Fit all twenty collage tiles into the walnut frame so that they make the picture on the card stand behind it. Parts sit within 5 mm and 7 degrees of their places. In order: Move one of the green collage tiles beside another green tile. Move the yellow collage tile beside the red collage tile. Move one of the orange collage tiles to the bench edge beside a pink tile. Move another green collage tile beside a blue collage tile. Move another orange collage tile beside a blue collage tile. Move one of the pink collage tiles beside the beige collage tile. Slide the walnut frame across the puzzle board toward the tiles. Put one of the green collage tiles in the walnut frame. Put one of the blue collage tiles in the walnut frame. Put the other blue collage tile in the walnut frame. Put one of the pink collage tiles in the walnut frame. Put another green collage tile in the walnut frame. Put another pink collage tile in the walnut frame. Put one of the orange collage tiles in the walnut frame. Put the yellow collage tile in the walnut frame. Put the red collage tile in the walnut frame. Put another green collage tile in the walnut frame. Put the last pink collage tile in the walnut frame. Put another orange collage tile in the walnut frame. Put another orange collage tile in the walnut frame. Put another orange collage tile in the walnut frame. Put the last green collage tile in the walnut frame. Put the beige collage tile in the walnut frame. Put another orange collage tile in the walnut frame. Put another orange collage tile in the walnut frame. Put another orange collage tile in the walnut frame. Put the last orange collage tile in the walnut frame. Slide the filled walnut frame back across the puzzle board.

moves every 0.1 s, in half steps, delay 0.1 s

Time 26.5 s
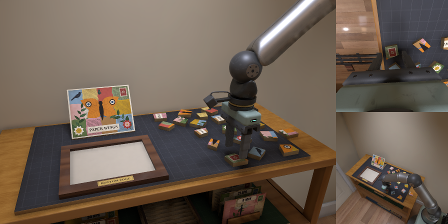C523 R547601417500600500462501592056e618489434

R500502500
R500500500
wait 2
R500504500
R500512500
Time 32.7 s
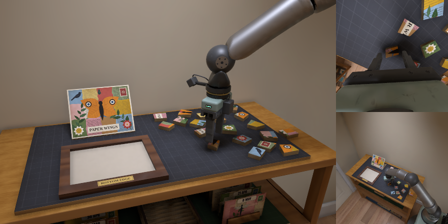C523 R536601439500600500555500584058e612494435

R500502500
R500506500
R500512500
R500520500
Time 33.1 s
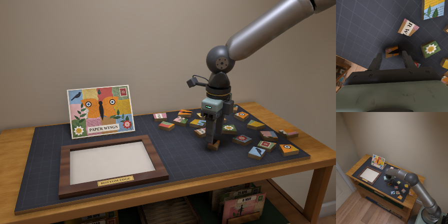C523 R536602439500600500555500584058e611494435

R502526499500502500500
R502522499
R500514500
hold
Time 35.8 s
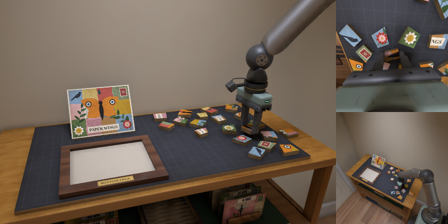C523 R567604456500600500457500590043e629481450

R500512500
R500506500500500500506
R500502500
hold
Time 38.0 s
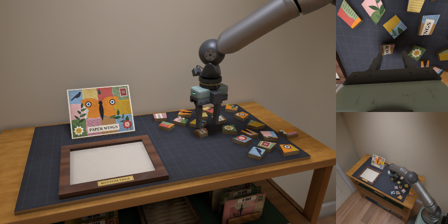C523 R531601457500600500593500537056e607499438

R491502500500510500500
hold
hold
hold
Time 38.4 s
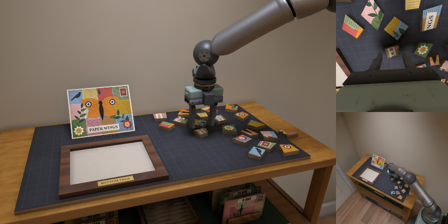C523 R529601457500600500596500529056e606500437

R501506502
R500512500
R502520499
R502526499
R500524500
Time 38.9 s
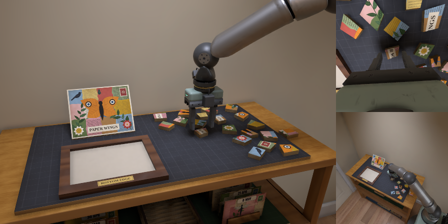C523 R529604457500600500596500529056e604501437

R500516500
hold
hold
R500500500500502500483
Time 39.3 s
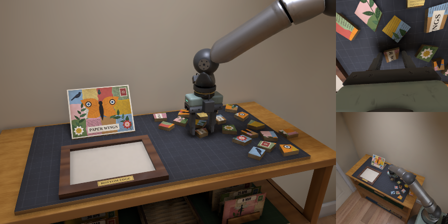C523 R529607457500600500596500529056e604502437

hold
hold
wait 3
R500494500
R500488500
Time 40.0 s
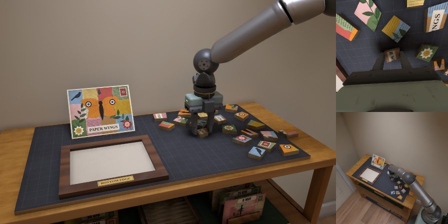C523 R529607457500600500596500528041e604502437

R501476502500496500500
R504468505500492500500
R519470518500474500500
R535480531500454500500
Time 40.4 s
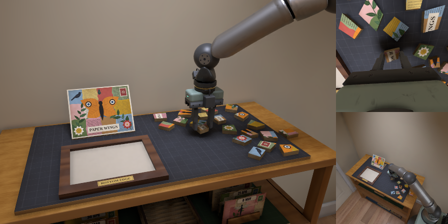C523 R530601458500600500594500534041e607498439

R551490543500434500500
R562496554500418500500
R567498558500410500500
R567500558500410500500
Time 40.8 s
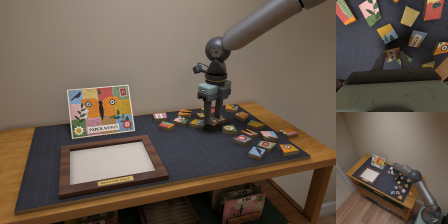C523 R542599469500600500563500577041e615490448

R567502558499410498500
R563502555499416498500
R550506544500432500500
R538512532500450500500
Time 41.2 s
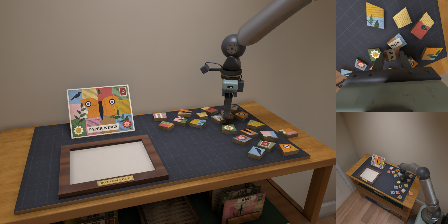C523 R556600481500600500504500600041e623485458

R521522517499472498500
R507526506500490500500
R500524500
R500520500
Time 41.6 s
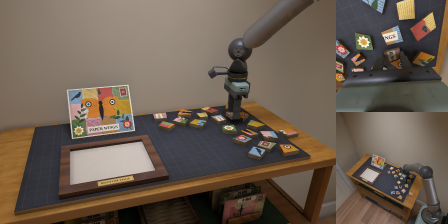C523 R560605484500600500486500599041e623486461

R500512500
R500506500500500500505
hold
hold
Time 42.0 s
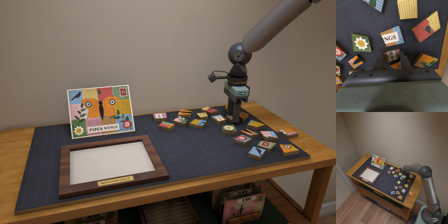C523 R560607484500600500486500599047e621486461

hold
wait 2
R500496500
R499488498
R496476495
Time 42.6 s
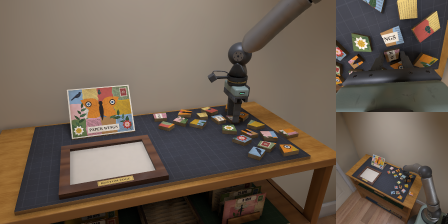C523 R560606484500600500486500599046e622486461

R487470490500498500540
R467474475499498503540
R448482455499498503536
R431492443500496504500
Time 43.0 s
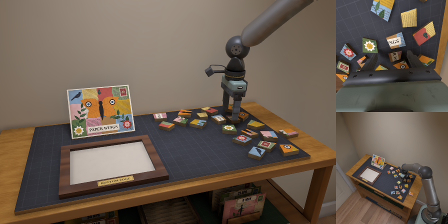C523 R553600478498600499485500599090e622486458

R421498434499494507500
R418500431497494508500
R418500431499496507500
R418500431499496507500
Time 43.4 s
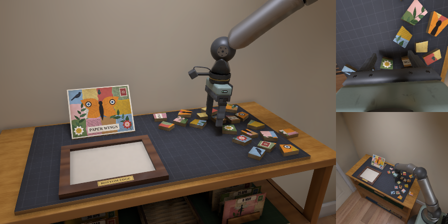C523 R535600464494600498481500598090e613491453

R416500432499494507500
R416500432497494508500
R418502431497494508500
R418502431499496507500
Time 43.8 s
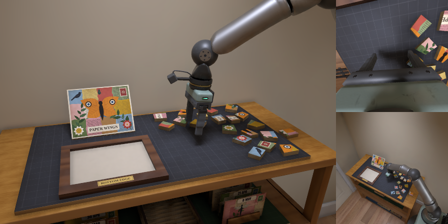C523 R517600448489599496476501597090e604501448

R418500431499496507500
R418500431499496507500
R419500433499494507500
R419502433499494507500
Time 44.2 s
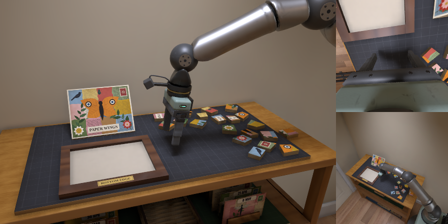C523 R498600433484599495473501596090e593515441

R423504438499496507500
R440506452499496507500
R458506468
R478502484
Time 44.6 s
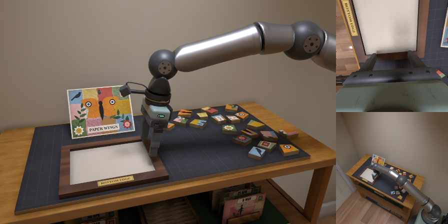C523 R485601423481598494470500595090e585533437

R491504493
hold
hold
hold
hold
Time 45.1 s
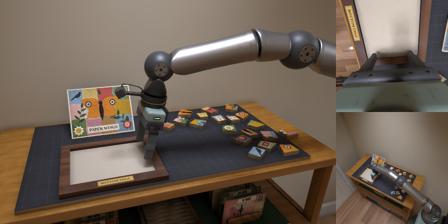C523 R484601422481598494470500595090e585535436

R500504500
R500508500
R500518500
R500524500
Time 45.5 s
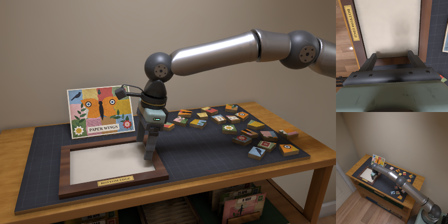C523 R484603422481598494470500595090e585535436

R499520498
R502510499
R507504501
R512500503
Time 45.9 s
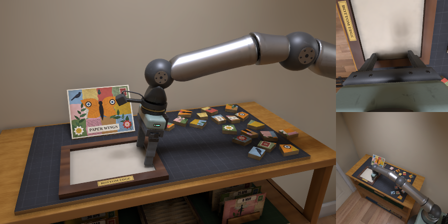C523 R485607422481598494470500595090e585535436

R512500503
R515500504
R529502511501500497500
R548504516501500493500
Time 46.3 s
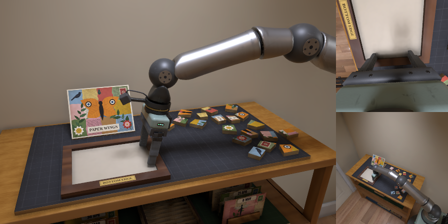C523 R489606423480598494470500595090e587528437

R569504523502500490500
R576502524502500490500
R581500526504500489500
R582502528504500489500
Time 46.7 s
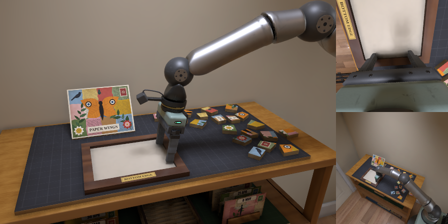C523 R502606427485599495470500595090e594514438

R584502527503500488500
R582500528502502488500
R579500527502500490500
R582502528504500489500
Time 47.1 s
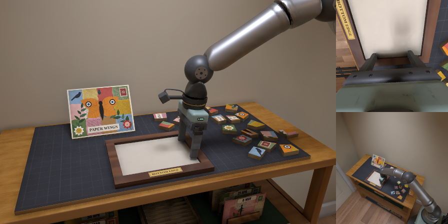C523 R519606432492600497470500595090e602503440

R579502527504500489500
R576500524502500490500
R566498521503500492500
R555498515503500492500
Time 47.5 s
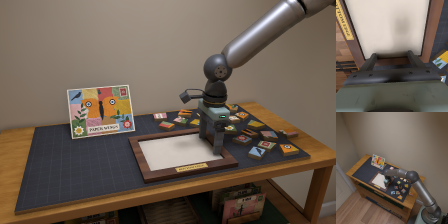C523 R535607437497600499470500595090e610495442

R534498509
R518500507
hold
hold
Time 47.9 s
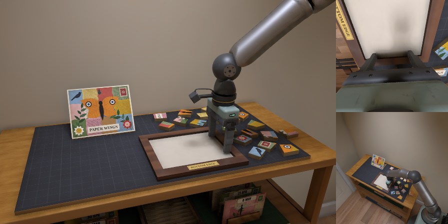C523 R540606439499600500470500595090e612493442

hold
R500496500
R500490500
R502478506500492500500
R506470515500480500468
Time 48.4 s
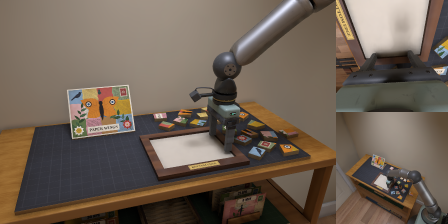C523 R541604440500600500468500595090e613492443

R514474533500456500500
R522482551500434500500
R529492562499420498500
R531498567500412500500
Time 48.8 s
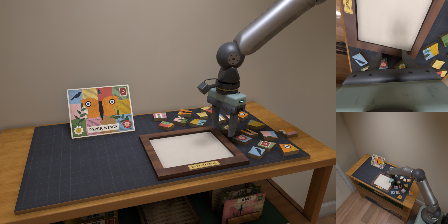C523 R545600450500600500430500571058e618488451

R529500568500412500500
R530500563500416500500
R523504549500434500500
R515504535500456500500
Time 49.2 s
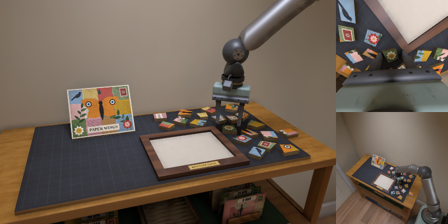C523 R552600463500600500402500518058e623486461

R507504517500476500500
R502502506
hold
hold
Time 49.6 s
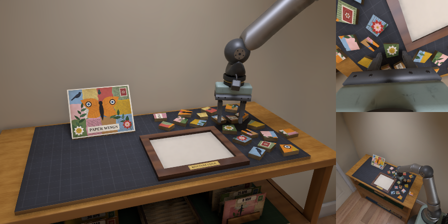C523 R553601465500600500400500508058e623485463

R500506500
R500512500
R500520500
R500524500
R500522500e487508495
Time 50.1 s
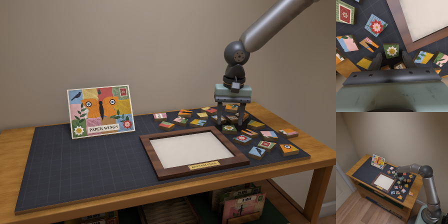C523 R553604465500600500400500508058e621487463

R500514500
R500506500
hold
hold
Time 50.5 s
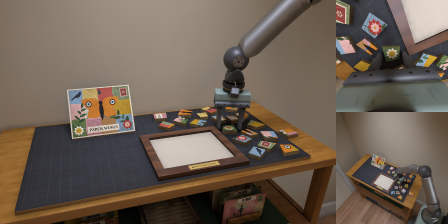C523 R553607465500600500400500508058e620488462

R500500500500500500482
hold
hold
hold
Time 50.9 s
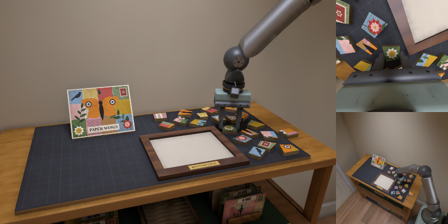C523 R553607465500600500400500508043e620488463

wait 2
R500494500
R499486498
R498470496500498500500
R492460491
R474464474500494500500
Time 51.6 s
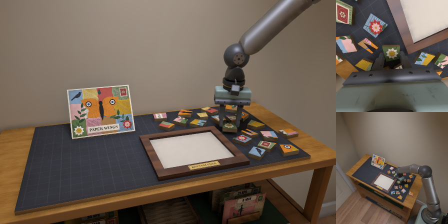C523 R552602465500600500400500507043e622486462

R457476456500488500500
R441490439500484500500
R431498427500482500500
R425500423500480500500
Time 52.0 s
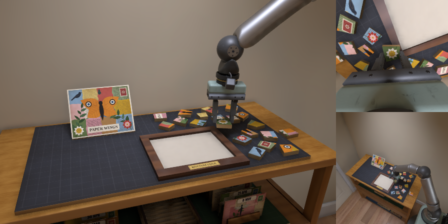C523 R542597454500600500400500498043e615490458

R425500422500480500500
R425500422500480500500
R425502422500482500500
R425500423499482503500
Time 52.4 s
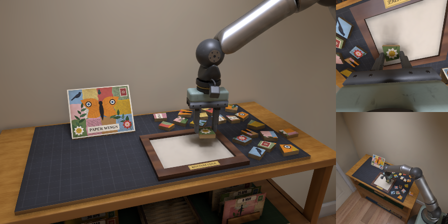C523 R525597437501600500402501483043e603501451

R425502423499480503500
R427502423500480500500
R431506427500482500500
R446508445501486502500
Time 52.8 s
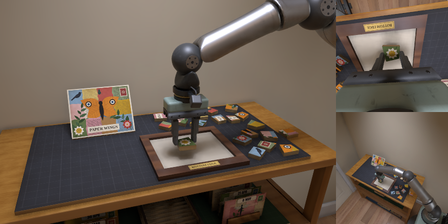C523 R509598420501600500405501468043e591518442

R463510464499492503500
R480508480498496501500
R493504494
hold
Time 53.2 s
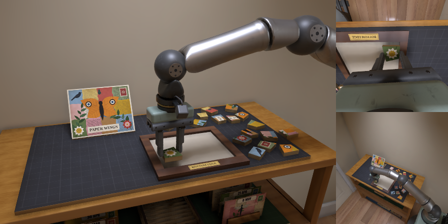C523 R502600413501600500407500463043e588527438

R500500500
hold
R500500500
hold
R500506500
R502512499
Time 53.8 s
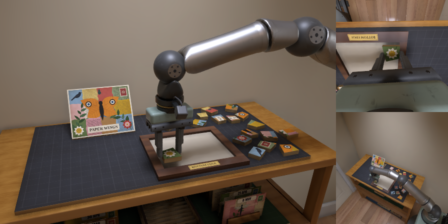C523 R502600413500600500407500463043e587527438

R502516499
R500518500501498502500
R498516496
R497512493500500500500
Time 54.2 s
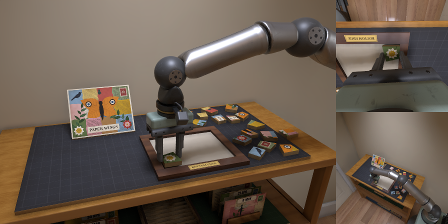C523 R502604413500600500407500462043e587528437

R498508494
R499506498
hold
R499502498500500500510
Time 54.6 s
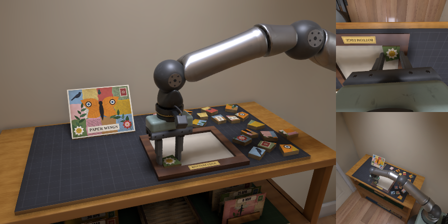C523 R502605412500600500407500462043e587529437

R499502498500500500506
hold
hold
hold
hold
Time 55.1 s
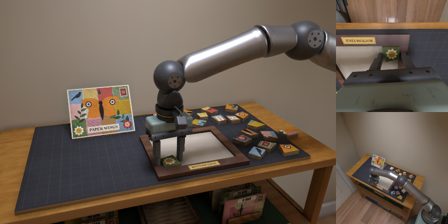C523 R502605412500600500407500462053e587529437

hold
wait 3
R500494500
R501488502500502500500
R509478505500506500500
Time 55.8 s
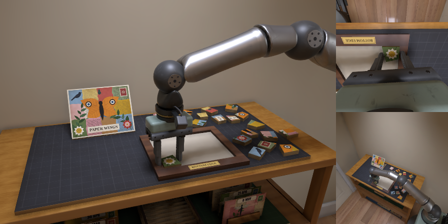C523 R502604412500600500407500463049e587529437

R521470513500514500503
R547472528500530500500
R570482541500544500500
R588492551500554500500
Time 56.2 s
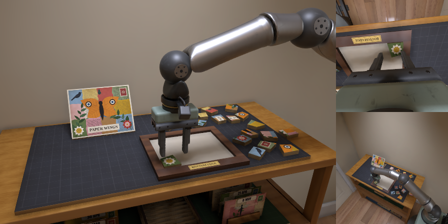C523 R509599416500600500402500479052e594513441

R594498555500562500500
R597500558499564498500
R599500557499562498500
R599500557501562497500
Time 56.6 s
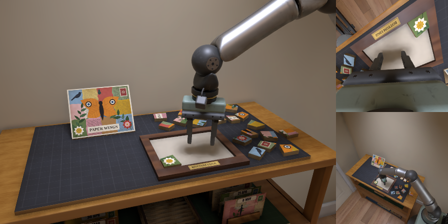C523 R530599428499600500403499525052e610495446

R598500555501562497500
R596502554499562498500
R591504554499558498500
R573508542501546497500
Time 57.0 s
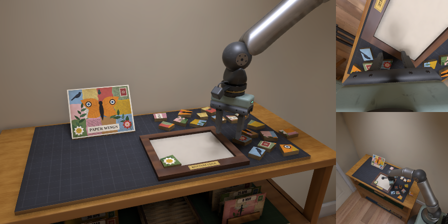C523 R551599441499600499426500567052e624484448

R551512528502532499500
R526510515500518500500
R509504507
R500502500
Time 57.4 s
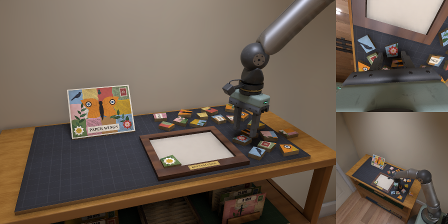C523 R561601446499600500441500581052e628481448

hold
hold
hold
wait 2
R500506500
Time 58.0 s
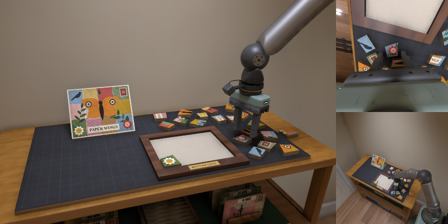C523 R561601446500600500441500581052e628481448

R500512500
R501520502
R501524502
R500520500
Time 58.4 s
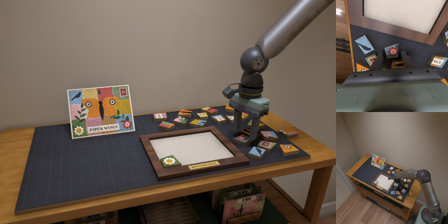C523 R561605446500600500441500581052e625483448

R500514500
hold
R500502500
R500500500500500500483
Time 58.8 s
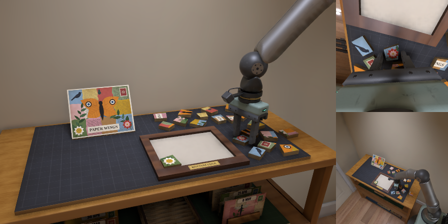C523 R561607446500600500441500581052e624484448

hold
hold
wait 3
R500494500
R499484498
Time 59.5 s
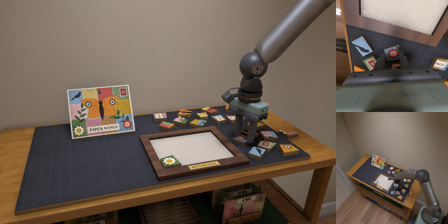C523 R561607446500600500441500581038e624483448

R498468494500502500500
R490458487500508500500
R472466466500518500500
R456480445502528499500
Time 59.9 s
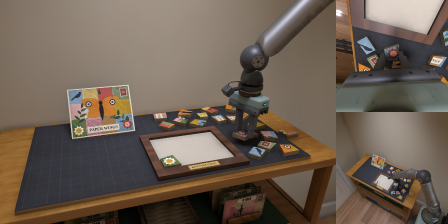C523 R559599444500600500445500583038e627482446

R442494427502536499500
R438502422500538500500
R447510434500532500500
R463510455500524500500
